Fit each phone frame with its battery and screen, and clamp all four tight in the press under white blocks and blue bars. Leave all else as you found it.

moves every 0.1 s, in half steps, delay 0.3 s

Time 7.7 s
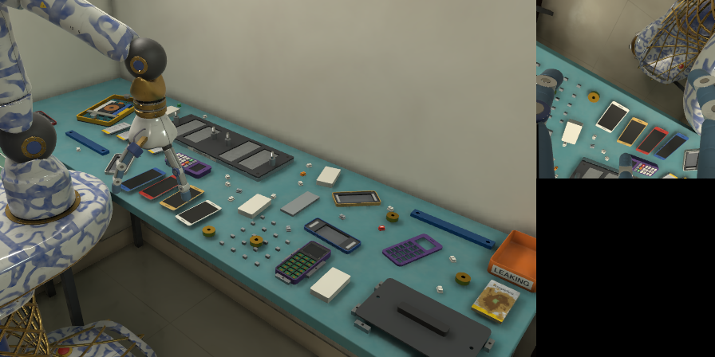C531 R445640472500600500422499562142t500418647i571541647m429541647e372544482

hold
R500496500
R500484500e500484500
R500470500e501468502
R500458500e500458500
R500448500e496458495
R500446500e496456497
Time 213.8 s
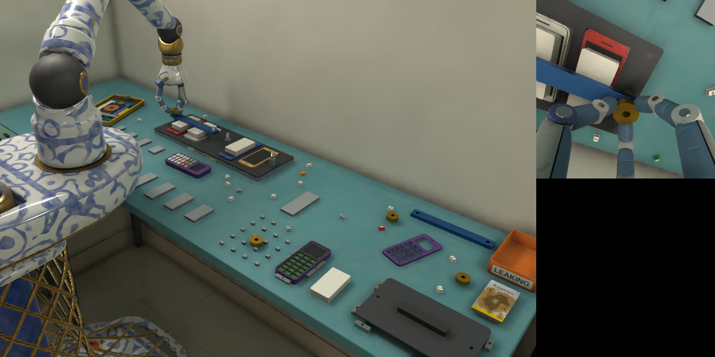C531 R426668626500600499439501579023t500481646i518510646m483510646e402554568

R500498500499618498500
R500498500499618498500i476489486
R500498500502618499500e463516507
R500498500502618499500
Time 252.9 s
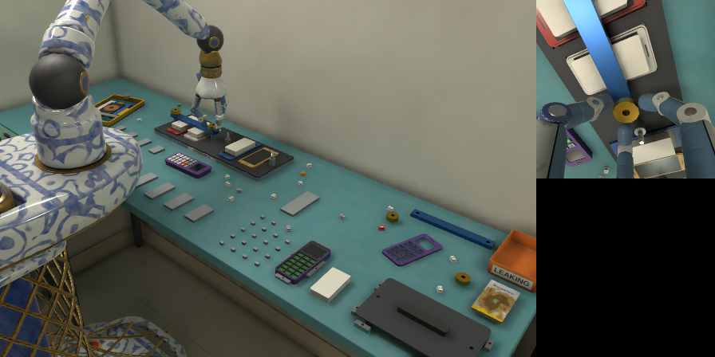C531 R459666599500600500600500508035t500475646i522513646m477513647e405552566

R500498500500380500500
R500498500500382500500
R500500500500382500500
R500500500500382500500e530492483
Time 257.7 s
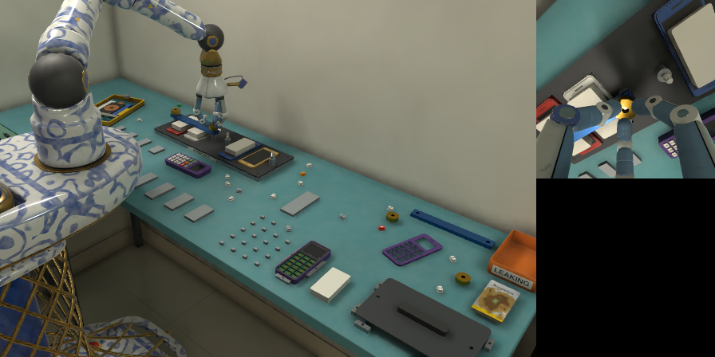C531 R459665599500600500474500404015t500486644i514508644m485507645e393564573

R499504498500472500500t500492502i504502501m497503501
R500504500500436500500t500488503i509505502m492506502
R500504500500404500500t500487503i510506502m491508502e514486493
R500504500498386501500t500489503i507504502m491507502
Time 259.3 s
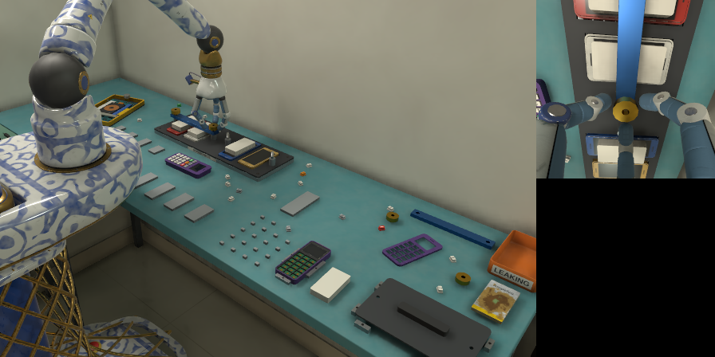C531 R459666599500600500581500559037t500473647i523513647m477513647e410549563

R500500500501382502500
R500500500501382502500
R500498500500382500500e529492482
R500498500500382500500
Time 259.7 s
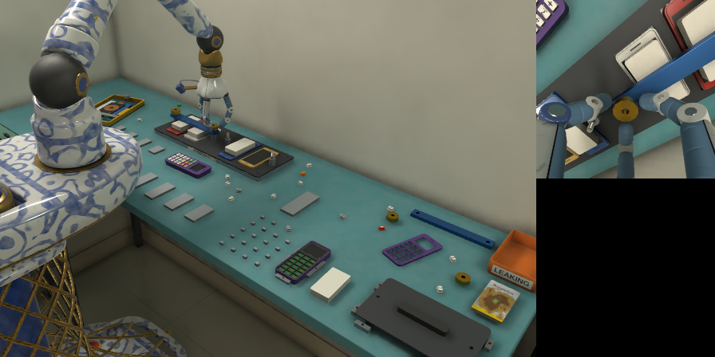C531 R459666599500600499507501600037t500473647i523513647m477513647e417546559

R500500500500382500500
R502500499500382500500
R500500500500382500500
R500498500500382500500t500503500i497498500m503498500e529498482
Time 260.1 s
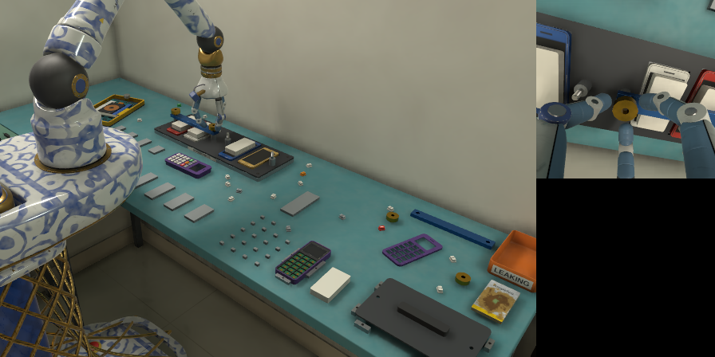C531 R459666599500600500428500570037t500473647i523513647m477513647e424545554

R500498500500382500500t500506500i495497500m505497500
R500500500500386500500m505497500
R500500500500402500500t500506500i495497500m505497500
R502500499500424500500t500506500i499500500m505497500
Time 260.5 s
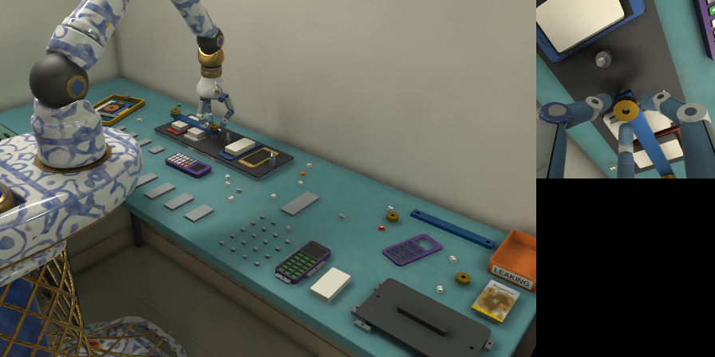C531 R459666599500600500400500500035t500474647i522513647m478513647e430544551

R500500500500456500500t500505498i493495497m508496497
Rt500514493i481488489m520489488
Rt500522487i471481480m530484479
Rt500518490i476484484m525487483
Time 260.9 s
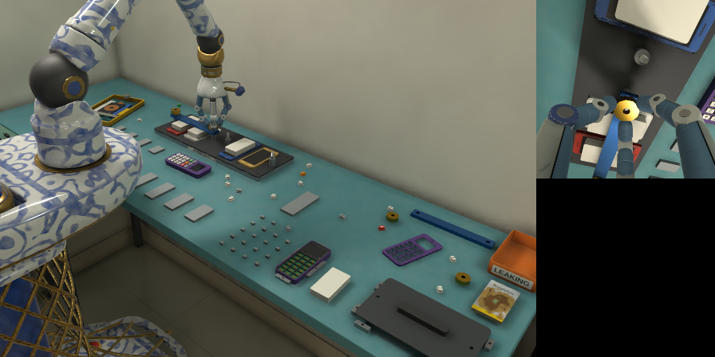C531 R459666599500600500424500434026t500480648i519512648m481510648e435545547

R501502497500502500500t500514492i481488488m520489488
R502506499500512500500i480489488
R502506499500530500500t500513493i479489487m520489487
R502506499500566500500i478488486m521489486
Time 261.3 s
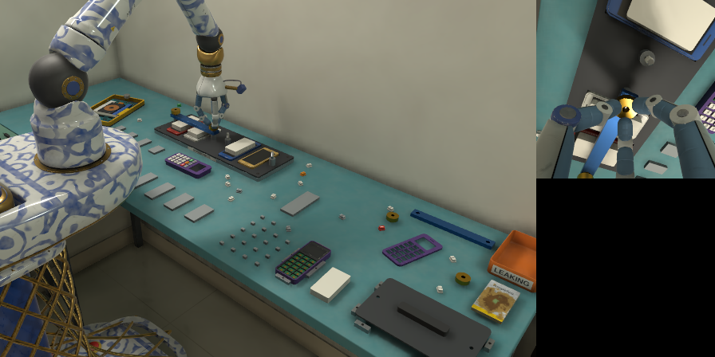C531 R459666599500600500429500429016t500486644i516508645m486508645e436544547

R502506499500602500500t500514492i477488485m522488485e469500524
R502506499500620500500t500515492i476488485
R502506499500624500500t500516491i475487484m523487484
R502506499500624500500i474487483m524487483
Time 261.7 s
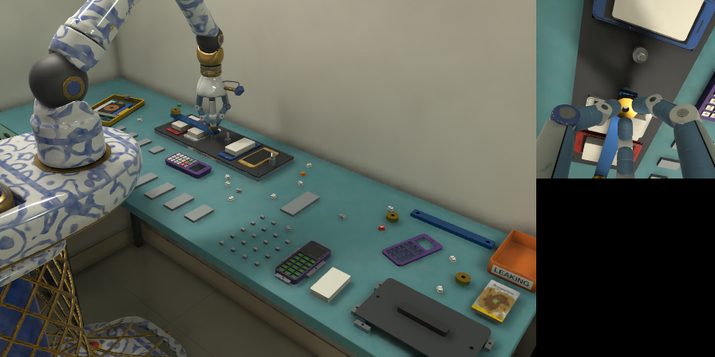C531 R459666599500600500410500456016t500486644i516508645m486507645e432544549

R501506497500624500500t500517490i473486482m525486482
R501506497500624500500t500518489i472486481m526485481e462508527
R501506497500624500500t500519489i471486480m526485480
R499506498500624500500
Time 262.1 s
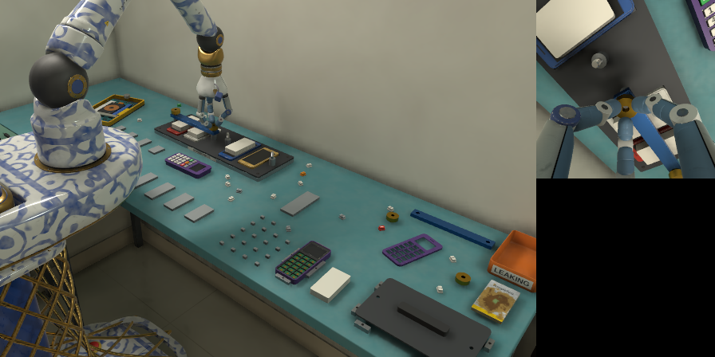C531 R459666599500600500409500542015t500486644i516507645m487508645e426544553

R498506496498624501500
R497506499498624501500
R497506499499624498500e459516526
R497506499499614498500
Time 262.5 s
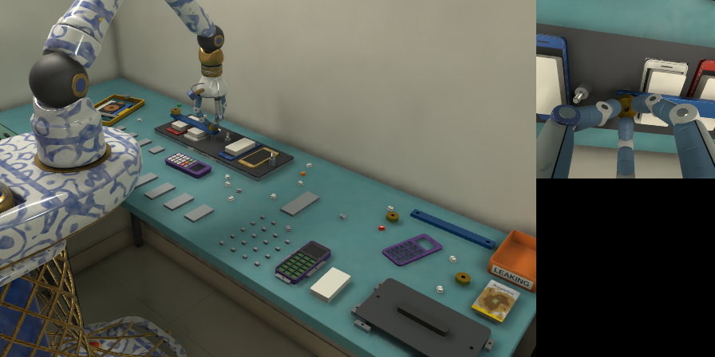C531 R459666599500600500465500594015t500486644i516507645m487508645e420545557

R497506499500604500500
R497506499500594500500
R496506500500586500500
R496506502499578498500e471518518
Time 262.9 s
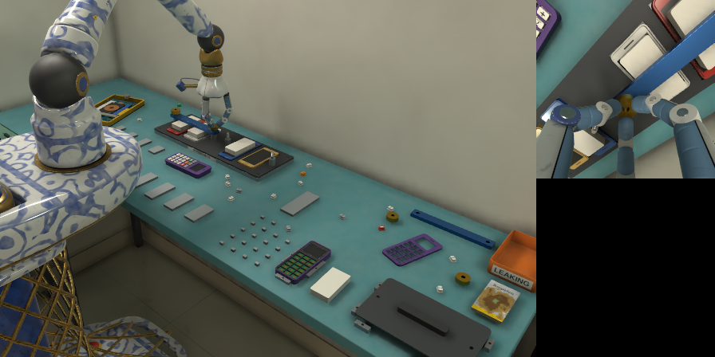C531 R459666598500600499556501583015t500486644i516507645m487508645e412548562

R496506502499570498500
R498504501500562500500
R498504501500556500500
R499504503498552501500
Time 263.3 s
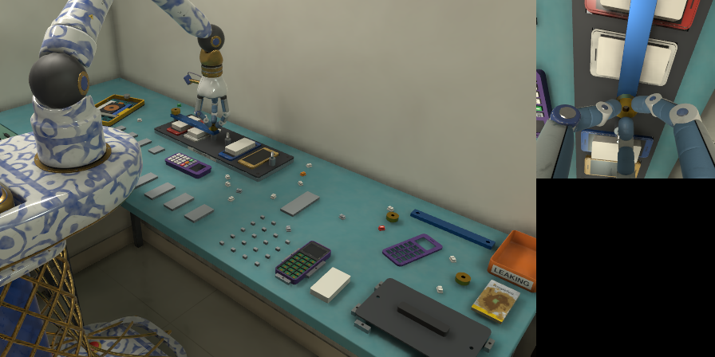C531 R459666598500600500593500537015t500486644i516507645m487508645e407551565

R499504503498550501500
R499504503500548500500
R499504503499550498500e481516511
R499504503499550498500
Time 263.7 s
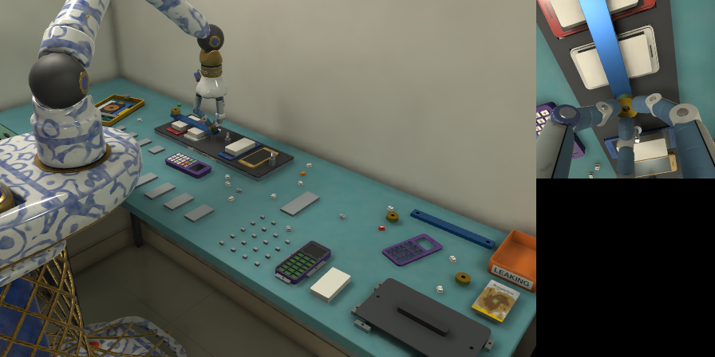C531 R459666598500600500600500503015t500486644i516507645m487508645e405552566

R499504503500550500500
R499504503500550500500
R499504503500550500500
R501504502500550500500
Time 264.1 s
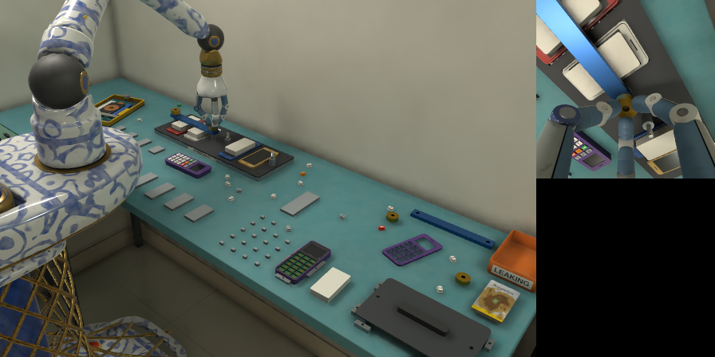C531 R459666598500600499595500469015t500486644i516507645m488508645e402554568

R501504502500548500500
R501504502499538498500
R501504502499526498500e489516510
R502504504498520501500
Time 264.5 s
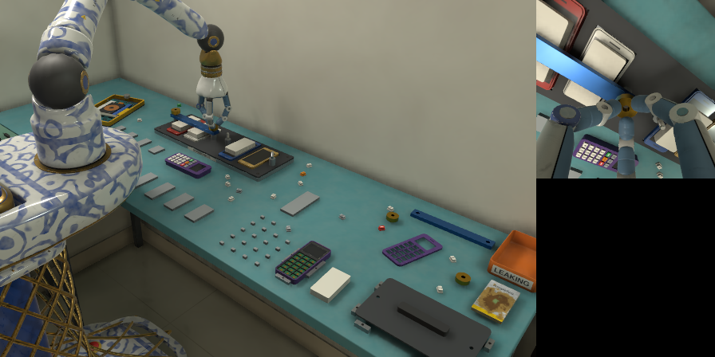C531 R459666598499600500579500438015t500486644i517506645m488508645e400556569

R501500502500494500500
hold
hold
R500500500
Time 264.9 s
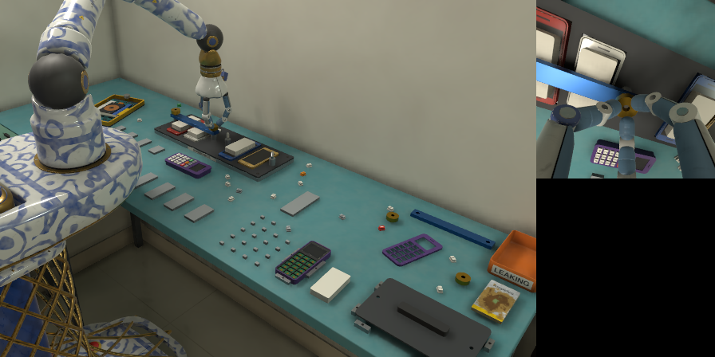C531 R459666598500600499566500425016t500486644i517506645m488509645e398557570

hold
R500504500500504500500t500517490i473488482m523485482
R501510502498506501500t500507496i484494491m512492491
R501514502499494503500t500494501i499503499m497501499
R501514502499466503500t500488502i506507501m490505501
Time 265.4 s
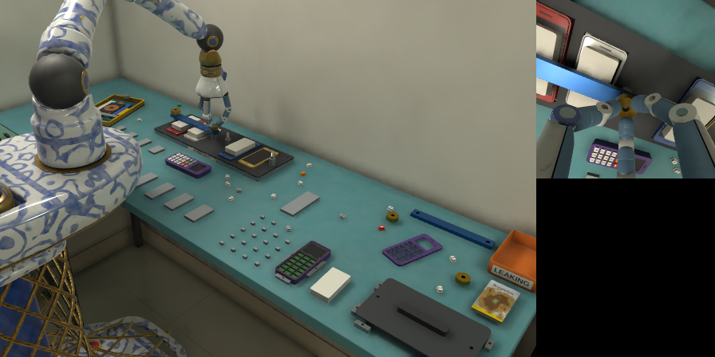C531 R459666598500600500570500429015t500486644i516506645m488508645e398557570

R501514502500436500500t500486503i507508502m489505502
R498512501500412500500t500485505i509508503m489506504
R495510498498400501500t500484506i504503501m494503502
R496510497498398501500t500484506i501500500m499501500
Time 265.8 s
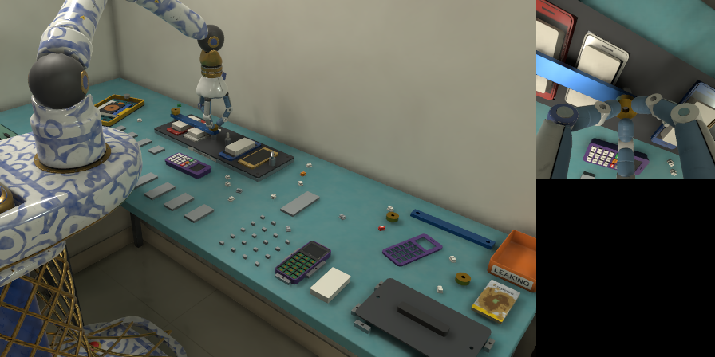C531 R459666599500600500580500440022t500484642i518510645m483510644e401556569

R502500499501398502500t500503501i496497500m505497500
R502498499501398502500t500508499
R500500500500406500500t500509498i496497500m505497500
R498500501500422500500t500508499i496497500m505497500e515490490
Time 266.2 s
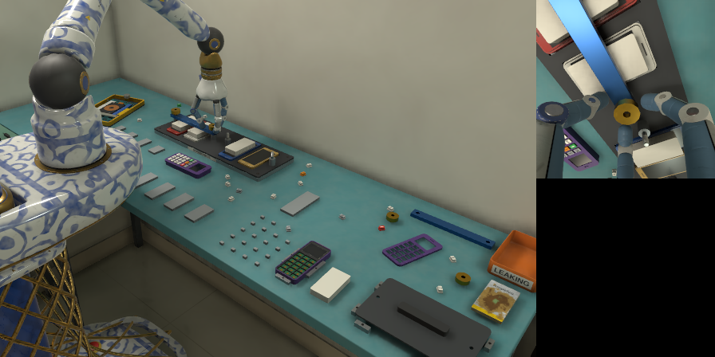C531 R459668599500600499600500498042t500468648i524514647m475514647e405554567

R500500500500446500500i496497500m505497500
R500500500501472502500t500505500i495497500m501500499
Rt500504498i494497497m508497496
R500500500500500500500t500513493i483490490m519491489
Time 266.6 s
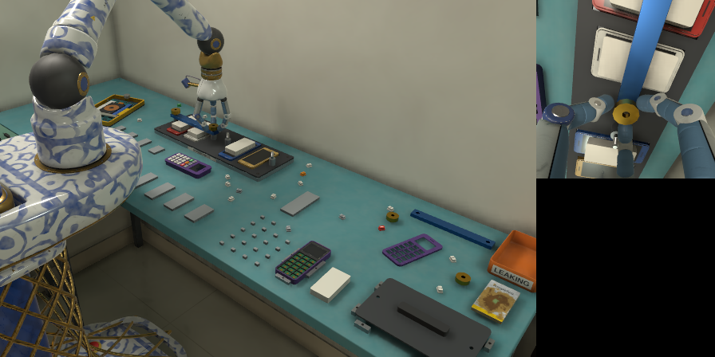C531 R459668598500600499579501561029t500478647i519511647m480511647e410550564

Rt500518490i478486485m526487485
R500498500500506500500m524487486
R500498500500516500500i479487487
R500498500500528500500
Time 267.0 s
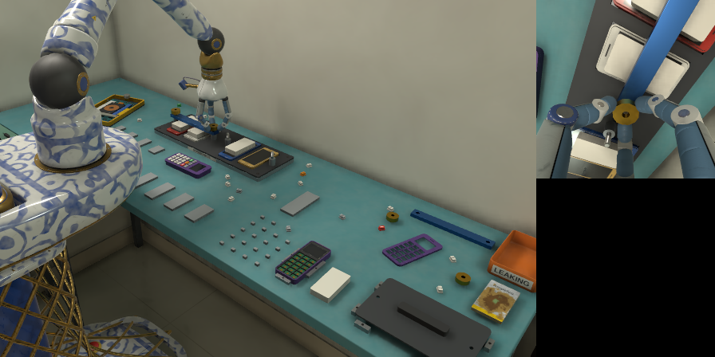C531 R459668599499600499571501570024t500481646i517510646m482509646e412550563

R500498500500540500500
R500498500500546500500t500519490i474487484m524484484
R498498501500548500500t500522488i470488481m525481482
R498498501499548498500t500524487i466488478m526478480
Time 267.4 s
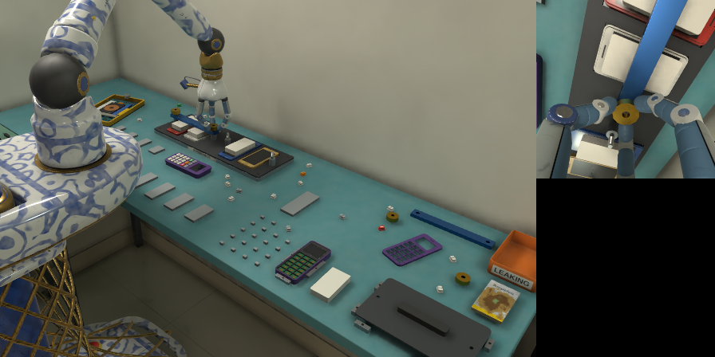C531 R459668598499600499581501559023t500481646i518508646m484511646e410551564

R500498500499548498500t500524486i466490478m525476479
R500496500500550500500i466492479m524473478e482510509
R500496500500548500500i466495480m523471479
R502496499500548500500i465497480m521468478
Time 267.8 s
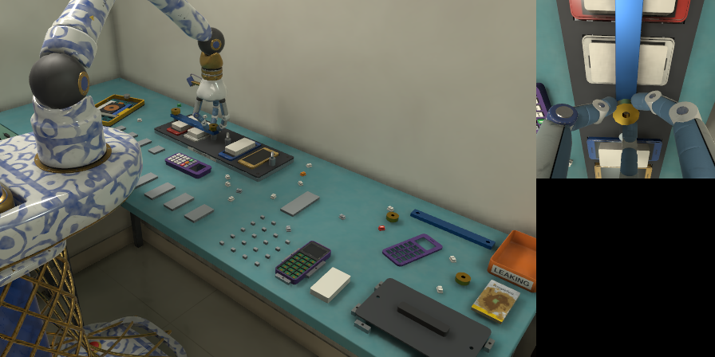C531 R459668599499600499596501529023t500481646i519503646m487515646e408552566

R502496499502548499500i464500480m522467478
R502496499502544499500i464502480m521466478
R500496496499530498500t501523487i466504481m520465477
R500498496500520500500t501523487i467504482m520463477
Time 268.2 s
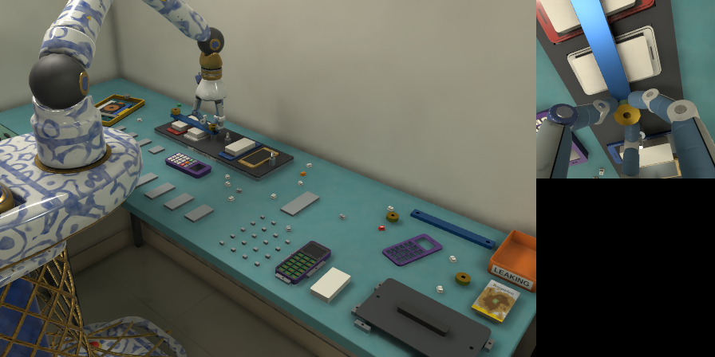C531 R459668599499600499600501499023t500482645i519500645m488517646e405554567

R499498494500518500500t501523487i467505482m519462476
R499498494500518500500t501523487i467506483m518461476
R499498498500496500500
Rt501523487i467508484m518460476
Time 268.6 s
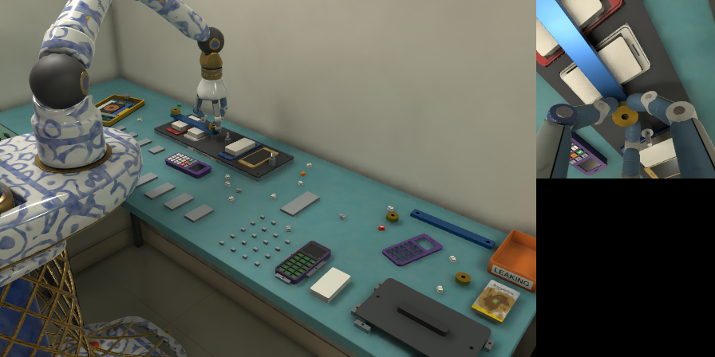C531 R459668599500600500597500475021t500482645i516501644m488518646e404555568

Rt501523487
Rt501523486i468507483
Rt501523487m519460475
R499498498500500500500t501523487i468506483
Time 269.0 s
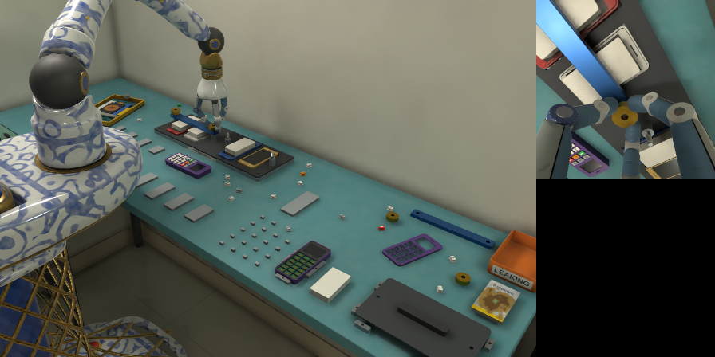C531 R459668600500600500597500475021t500482645i515503644m487518646e404555568

Rt501523487
Rt501523487
Rt501523487
R500500500500500500500t501523487
Rt501523487
R499498498t501523487
Rt501523487
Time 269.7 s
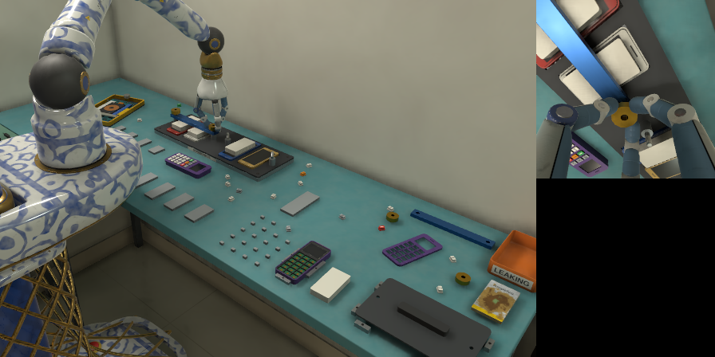C531 R459668600500600500597500476021t500482645i514505644m486518646e404555568

Rt501521488i472501485m522463476
Rt501510496i487500495m514483491
Rt500499500i500501500m500500501
Ri500501500m499500500
Rt500499500i500502500m497500500
Rt500498499i500502499
Rt500496500i502503500m496500500
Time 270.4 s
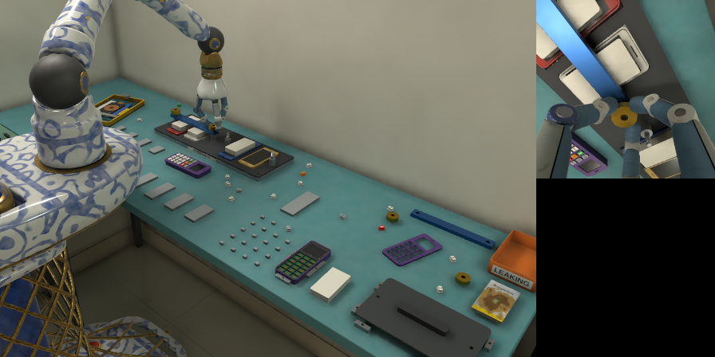C531 R459668600500600500597500476023t500481646i515505645m486519647e404555568

Rt500493500i507507500m493499499
Rt500495501i508509501m493496500
Rt500497501i505506501m495496500
Ri502502501m498496500
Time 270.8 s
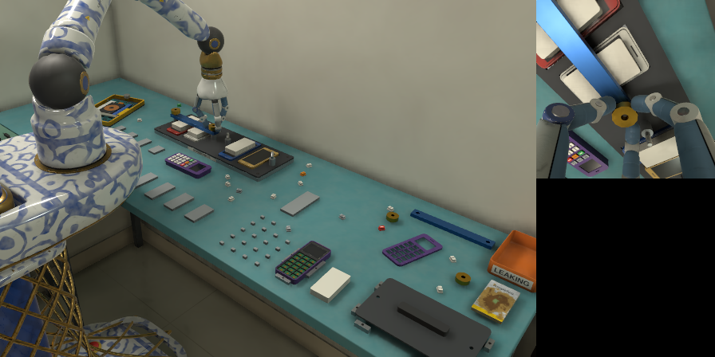C531 R459668600500600500597500475030t500477645i518507645m482520647e404555568

hold
R501500497500502500500t500498500i502500501m498499500
R501484493500504500500t500492500i506504500m494503500
R504464489t500487500i511506500m489506500
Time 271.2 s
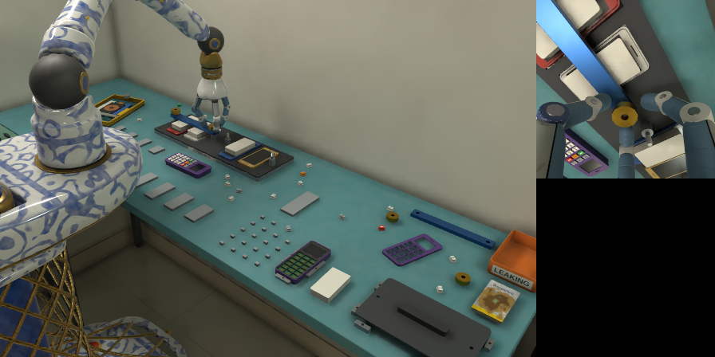C531 R459668600500600500597500475039t500473646i524514646m476515647e404555568

R517456465500504500500t500487500i511507500m489506500
R533460431500506500500
R545472405500506500500m496502500
R548486397499506503500i502501500
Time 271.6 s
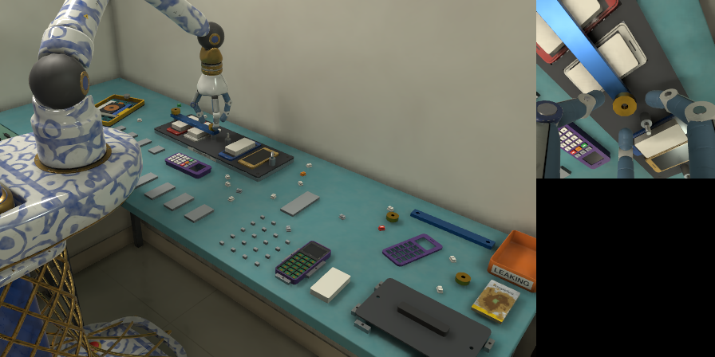C531 R460663598500600500596500473057t500463647i531518646m469518647e403552566

R550496396498508501500e541482474
R550500396498508501500e540486476
R549500394500508500500e545488474
R549500394500508500500
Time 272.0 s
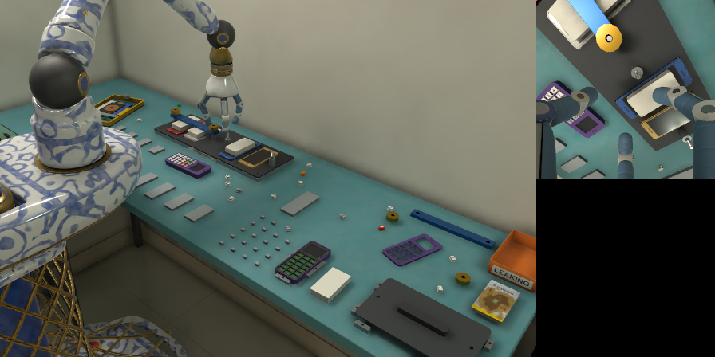C531 R469658578499600500595501469069t500457647i537521646m463521647e409544559

R550500396497508499500
R550500396497506499500
R550500396500506500500
R550500396500508500500
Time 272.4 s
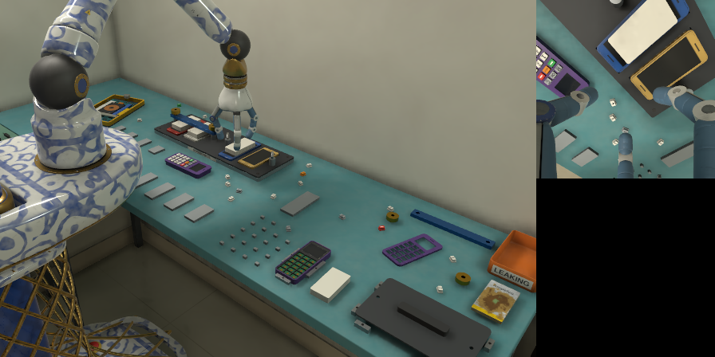C531 R481658553499600500593501462069t500457647i537521646m463521647e421541551

R548500397498508501500
R549500394498508501500e556510469
R550500396499508498500e555514467
R550498396499508498500
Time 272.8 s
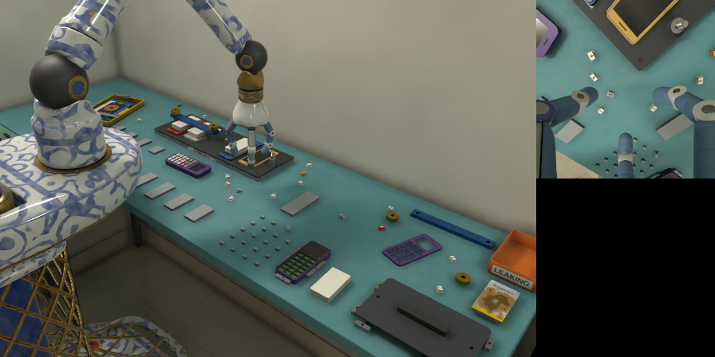C531 R490658534499600501591501458069t500457647i537521646m463521647e431540545

R549500394500508500500
R550500396500506500500
R548500397499506498500
R548498397499508498500
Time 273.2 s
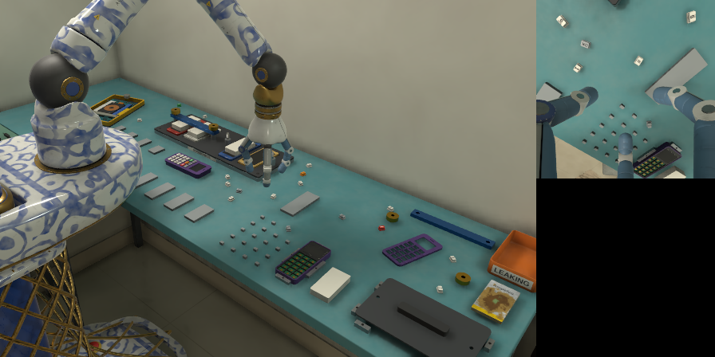C531 R501658512499600501588501453069t500457647i537521646m463521647e443543537

R549500394499508498500e552534451
R550500396499508498500e551538449
R550500396497508499500
R550498396500508500500
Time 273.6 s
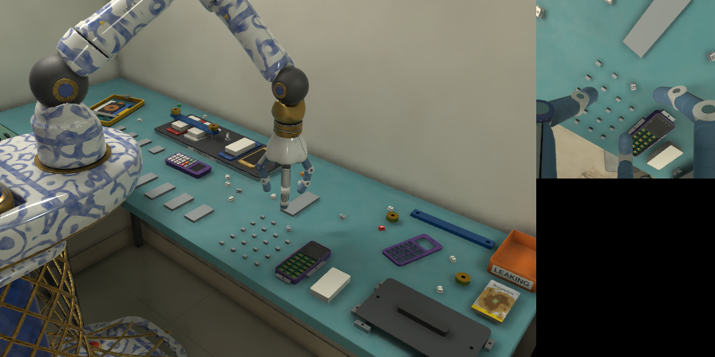C531 R512658490499600501586501449069t500457647i537521646m463521647e455547526

R548500397500508500500
R547502395499508498500
R548510397499506498500
R549522399499506498500
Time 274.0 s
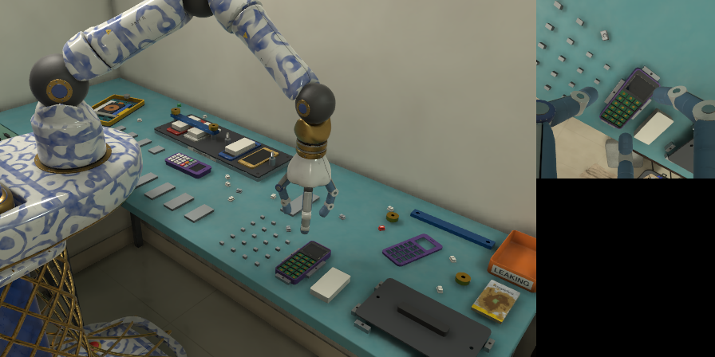C531 R522658467498600501583502444069t500457647i537521646m463521647e466556513

R539544419499506498500
R525566450499506498500
R512566479
R504554494
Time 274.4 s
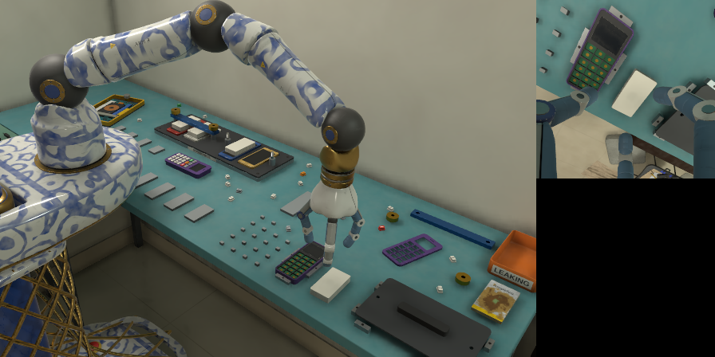C531 R532662446498600501580502440069t500457647i537521646m463521647e474568495

R502532499
R501512502
hold
hold
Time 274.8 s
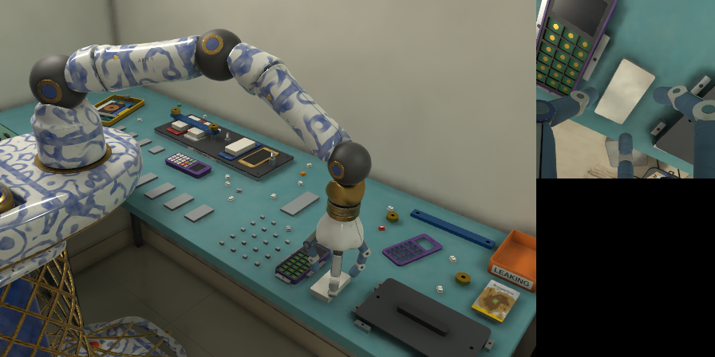C531 R535674441498600501579502438069t500457647i537521646m463521647e477579487

hold
hold
hold
R501500502
hold
